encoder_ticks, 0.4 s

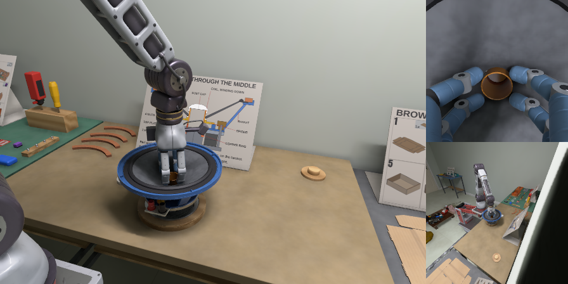R joints 29 9 132 2 38 118, 638 -177 106, 3 1 -100, -86 -51 -3, 30, tips 19 -23 145, 18 23 145, -18 23 145, -18 -25 145. Torso joints 330. Base. Camera 108 -412 488, 87 21 -45, 26 -96 5
2379,2145,3555,2076,2479,3396,30,19,-23,145,18,23,145,-18,23,145,-18,-25,145,330,0,0,2048

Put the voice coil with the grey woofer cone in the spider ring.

2378,2119,3539,2073,2522,3399,52,18,-34,147,18,34,147,-18,36,147,-18,-32,147,330,0,0,2048
